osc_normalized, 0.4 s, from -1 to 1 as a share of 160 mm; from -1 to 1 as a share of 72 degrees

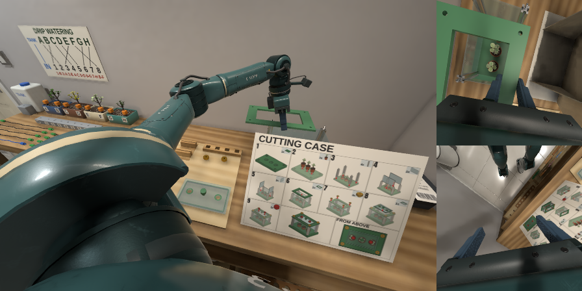R 329 -125 383, 0 0 -100, 0 100 0, 110. L 603 347 214, 17 -26 -95, -78 -62 3, 30. Base. Head 53 38. Camera 82 69 540, 47 62 -62, 80 -61 0

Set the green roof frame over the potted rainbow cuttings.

[0.000, 0.000, 0.000, 0.000, 0.000, 0.000, -1.00, 0.413, -0.288, -0.109, 0.007, -0.014, -0.002, 1.00, 0.000, 0.000, 0.000, 0.000, 0.000]
